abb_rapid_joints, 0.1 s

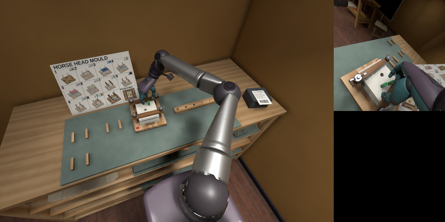R joints 39 82 87 66 -44 86 -83, 587 42 128, -3 1 -100, -32 95 2, 29, tips 15 16 125, 15 78 126, 6 43 74, -10 40 66, -21 39 59. Torso joints 712. Base. Camera 15 128 752, 59 -20 -78, -32 -95 0
MoveAbsJ [39.5,82.3,86.6,66.4,-43.7,85.9,-82.7], vmax, fine, tool0;
g_MoveTo 29.1;
Set_thumb [14.9,16.3,124.6];
Set_index [15.0,77.5,125.6];
Set_middle [6.4,43.3,74.2];
Set_ring [-10.1,40.1,66.0];
Set_little [-21.4,38.6,59.4];
Set_torso [712.3];
Set_base [0.0,0.0,0.0];

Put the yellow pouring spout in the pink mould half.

MoveAbsJ [40.6,78.1,90.1,65.3,-41.8,90.0,-80.1], vmax, fine, tool0;
g_MoveTo 28.9;
Set_thumb [14.8,16.7,124.6];
Set_index [14.8,78.1,125.4];
Set_middle [6.4,43.3,74.3];
Set_ring [-10.1,40.1,66.1];
Set_little [-20.5,38.8,59.3];
Set_torso [711.4];
